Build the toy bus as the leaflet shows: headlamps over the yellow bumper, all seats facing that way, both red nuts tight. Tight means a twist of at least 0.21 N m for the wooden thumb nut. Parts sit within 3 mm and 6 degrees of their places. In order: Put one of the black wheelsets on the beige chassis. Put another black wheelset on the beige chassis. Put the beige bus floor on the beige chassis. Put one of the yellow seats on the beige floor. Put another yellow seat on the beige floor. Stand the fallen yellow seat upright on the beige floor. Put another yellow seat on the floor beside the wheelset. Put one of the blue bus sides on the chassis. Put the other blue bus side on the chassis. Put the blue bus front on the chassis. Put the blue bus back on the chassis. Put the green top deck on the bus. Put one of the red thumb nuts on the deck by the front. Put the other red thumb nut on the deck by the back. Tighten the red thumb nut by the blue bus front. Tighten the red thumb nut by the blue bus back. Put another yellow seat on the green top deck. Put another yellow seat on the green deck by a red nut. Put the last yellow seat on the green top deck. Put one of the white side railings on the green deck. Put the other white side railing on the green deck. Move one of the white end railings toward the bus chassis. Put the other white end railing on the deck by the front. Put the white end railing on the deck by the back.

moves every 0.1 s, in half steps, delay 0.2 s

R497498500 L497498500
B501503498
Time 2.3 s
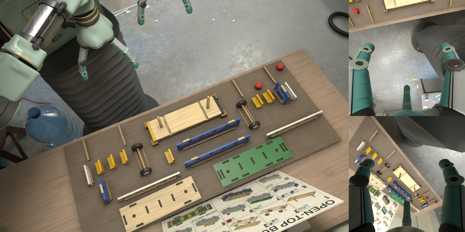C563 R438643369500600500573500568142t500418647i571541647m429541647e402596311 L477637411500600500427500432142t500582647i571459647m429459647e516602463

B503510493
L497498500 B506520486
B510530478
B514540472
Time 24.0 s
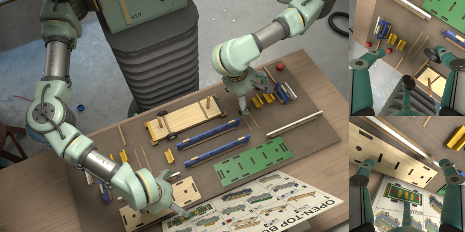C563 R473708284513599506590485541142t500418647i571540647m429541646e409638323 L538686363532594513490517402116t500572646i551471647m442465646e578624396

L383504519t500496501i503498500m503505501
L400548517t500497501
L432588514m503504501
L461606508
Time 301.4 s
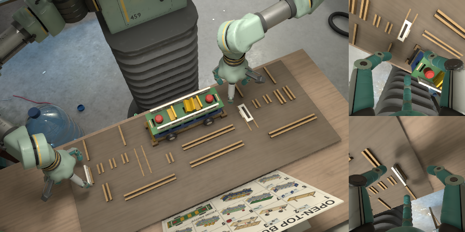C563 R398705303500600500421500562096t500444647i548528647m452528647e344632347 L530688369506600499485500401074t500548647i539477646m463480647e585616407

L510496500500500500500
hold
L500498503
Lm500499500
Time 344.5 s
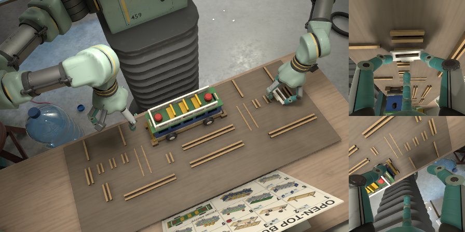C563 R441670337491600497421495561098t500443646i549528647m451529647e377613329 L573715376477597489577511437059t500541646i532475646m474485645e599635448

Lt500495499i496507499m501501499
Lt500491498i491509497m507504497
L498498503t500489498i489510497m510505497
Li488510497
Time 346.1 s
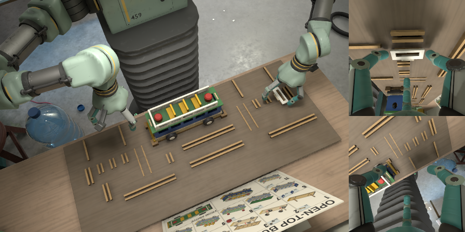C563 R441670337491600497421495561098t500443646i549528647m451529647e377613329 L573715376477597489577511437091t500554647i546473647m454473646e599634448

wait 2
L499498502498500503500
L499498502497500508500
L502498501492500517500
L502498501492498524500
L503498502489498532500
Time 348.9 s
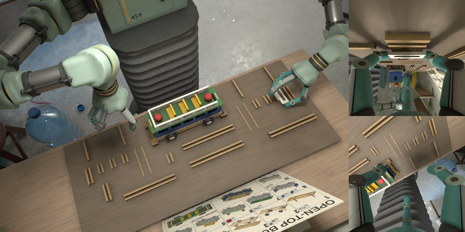C563 R441670337491600497421495561098t500443646i549528647m451529647e377613329 L574714376435571471567535435081t500549647i542475647m459476646e598643455

Lt500489498i485509497m513507498
Lt500486498i485512497m512507498
Lt500488499i490513498m505503499
Lt500491499i495512499m499499501
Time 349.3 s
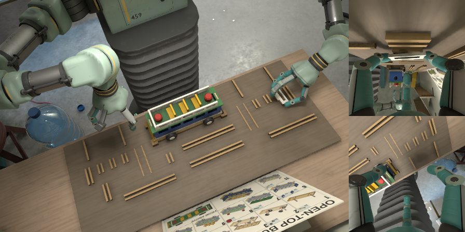C563 R441670337491600497421495561098t500443646i549528647m451529647e377613329 L574714376435571471567535435069t500548646i537474646m470482645e598642455

L497494500t500493500i498511500m494497502
L497490500t500494500i499510500m493496502
L497486500t500495500i498508500m494497501
L499480502t500496500i497506500m495497501
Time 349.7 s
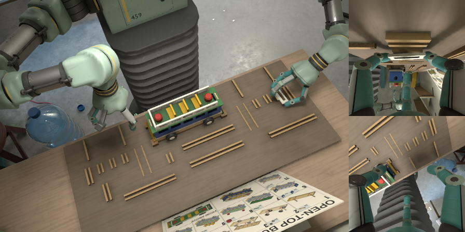C563 R441670337491600497421495561098t500443646i549528647m451529647e377613329 L574714376435571471567535435070t500548647i539474647m470483646e598642455

L499476502i497505499
L499472502i496506499m498499500
L496470502t500493499i493508498m502501499
L496468502t500491499i491510498m505503499
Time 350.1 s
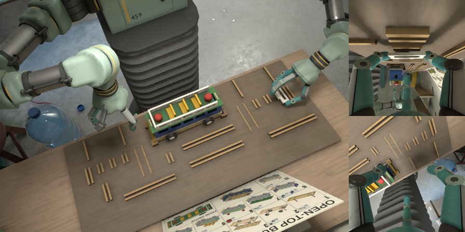C563 R441670337491600497421495561098t500443646i549528647m451529647e377613329 L574712376435571471567535435076t500548647i541475647m464479647e598642456

L496472502t500490499i490510498m506503499
L497476500t500491499i491510499m504502500
L497484500t500493499i494509499m499500500
Lt500494499i496508499m497498500
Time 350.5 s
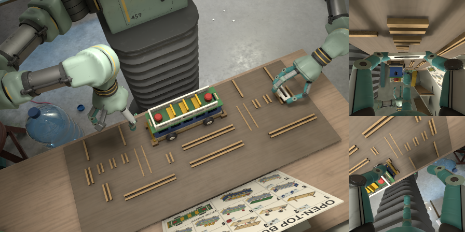C563 R441670337491600497421495561098t500443646i549528647m451529647e377613329 L574707376435571471567535435071t500548647i540475647m469482646e598640457

Lt500495499i497507499m495497500
Lt500496500i497506500
Li497505500m497498501
Lt500494499i493507499m501501500
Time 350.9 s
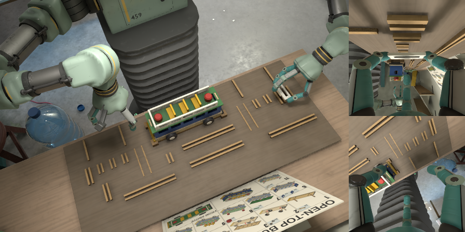C563 R441670337491600497421495561098t500443646i549528647m451529647e377613329 L574706375435571471567535435074t500548646i541475647m466480646e598639457

L496496502t500490499i489510498m506503499
L496488502498502499500t500489498i487512497m508505498
L493478502497504498500t500491499i489511498m505503499
L492472501491512496500t500493500i493510499m499500501
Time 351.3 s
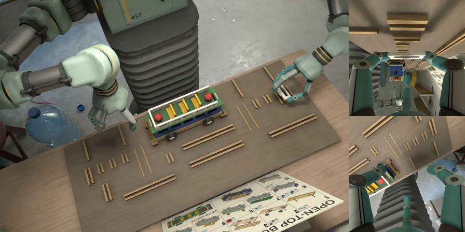C563 R441670337491600497421495561098t500443646i549528647m451529647e377613329 L574706376435571471567535435072t500548647i540475647m468481645e598639457

L492470501483518492500t500494499i496509499m496498501
L489468502476526489500t500495499i497508499m495497501
L486468502470532487500t500496500i497506500m495497501
L483466502466536485500i497505500
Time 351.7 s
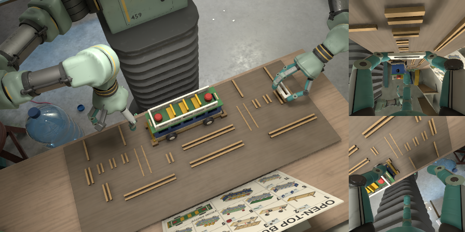C563 R441670337491600497421495561098t500443646i549528647m451529647e377613329 L573703376435571472564530429072t500548647i540475646m468482646e598638458

L482468501465538486500i496506500
L479468502464538485500t500493499i493508499m502501499
L477470500465538486500t500492499i490510499m505503499
L474472501464538485500t500491499i490510498
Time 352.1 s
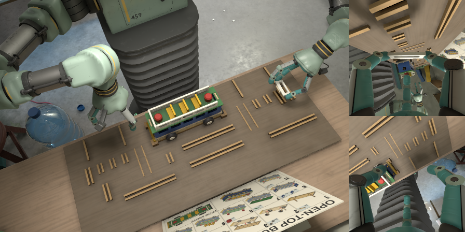C563 R441670337491600497421495561098t500443646i549528647m451529647e377613329 L571698376435571471550511414075t500548647i541475647m464480647e599637460

L474472501466538485500t500493499i492509499m502501500
L473474499465538483500t500494499i494508499m498499500
L471474498466538485500t500495499i496507499m497498500
L470476500465538486500t500496500i497506500m496498501
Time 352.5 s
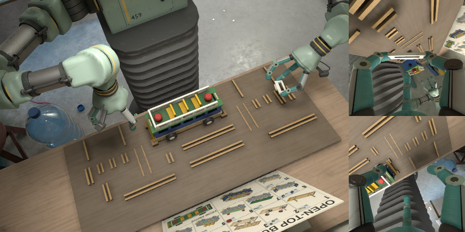C563 R441670337491600497421495561098t500443646i549528647m451529647e377613329 L567694376435570471532491406071t500548647i540475647m469482646e599636461

L468478499465538486500m496498501
L467480500464538485500m498499501
L466482499464538485500t500493499i493508498m502501499e502494491
L464482501464538485500t500491499i489510498m506503499
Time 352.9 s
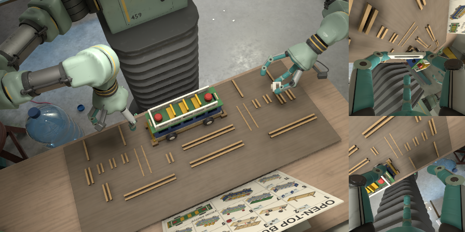C563 R441670337491600497421495561098t500443646i549528647m451529647e377613329 L563691375435570472510471405076t500548647i541475647m464480647e599636461

L463484499465538486500t500490499
L463484499465538486500t500491499i491510498m503502499
L463486499466538485500t500493499i494509499m499499500
L461486498466538485500t500495499i496508499m496498500
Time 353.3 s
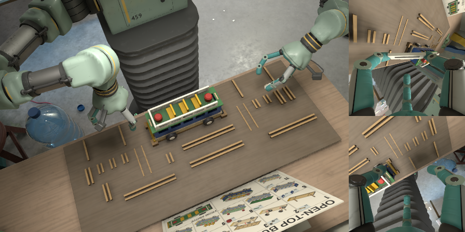C563 R441670337491600497421495561098t500443646i549528647m451529647e377613329 L558688375434570472488453412071t500548647i539475647m469482646e599635462

L461488498466538485500t500496500i497507500m495497501
L461490498465538486500i498506500
L461492498465538486500m497498501
L461494498464538485500t500493499i493508499m502501500
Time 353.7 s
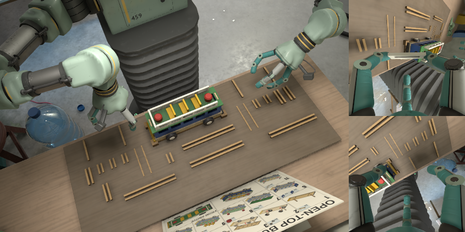C563 R441670337491600497421495561098t500443646i549528647m451529647e377613329 L552687374434570472467440427074t500548647i540475647m466480646e599635461

L461494498464538485500t500491499i489510498m506503499
L460494500465538483500t500490498i488511497m507504498
L458496499466538485500t500491499i490510498m503502499
L460498497466538485500t500493499i494509499m499499500
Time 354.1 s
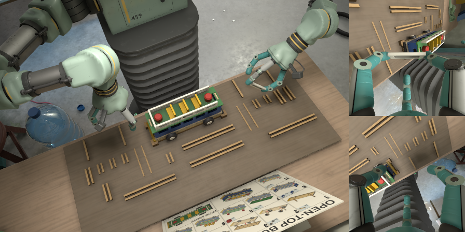C563 R441670337491600497421495561098t500443646i549528647m451529647e377613329 L547686374434570472449431448072t500548647i540475647m468481646e599636459

L460498497465538486500t500495499i497508499m496498501
L461500498465538486500i497507499m495497501
L461500498465538486500t500496500i497506500m495498501
L461502498466538485500i497505500m496498501
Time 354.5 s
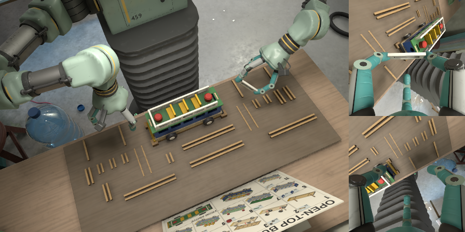C563 R441670337491600497421495561098t500443646i549528647m451529647e377613329 L541686373434570473435429473072t500548646i540475647m468481646e599637457

L462502497466538485500t500495500i495507499m499500500
L462504497465538483500t500492499i491510498m504502499
L464506495466538485500t500491499i489511498m506504499
L465506496464538485500i490510498m505503499e498504473
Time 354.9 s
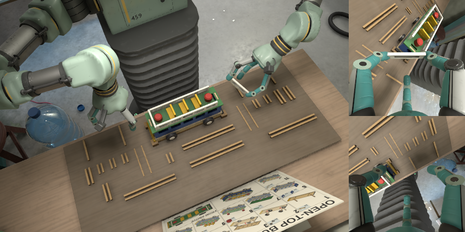C563 R441670337491600497421495561098t500443646i549528647m451529647e377613329 L535687373434571474427432501075t500548647i541475647m464479646e599638454

L465508496465538486500t500492499i492509499m501501500
L467508497464538485500t500494499i495508499m498498500
L467510497466538485500t500495500i497507500m496497501
L470510497466538485500t500496500i497506500m496497501
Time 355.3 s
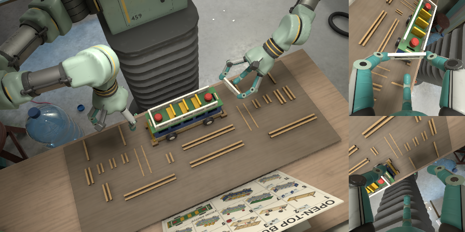C563 R441670337491600497421495561098t500443646i549528647m451529647e377613329 L530688372435571474424441528071t500548647i540475646m469482645e599639451

L471512495466536485500m496498501
L472512497468534486500m499499500
L475512496472530487500t500493499i493508498m502501499
L477512498480524490500t500491499i490510498m505503499
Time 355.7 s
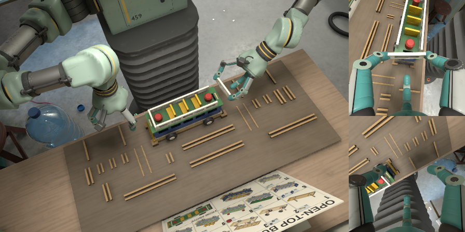C563 R441670337491600497421495561098t500443646i549528647m451529647e377613329 L525690371435572474428455553075t500548647i541475647m464479647e598640448

L476514495485516494500m505503499
L478516496491510496500i492510499m503502500
L481516496t500493499i495509499m499500500
Lt500494499i496508499m497498500
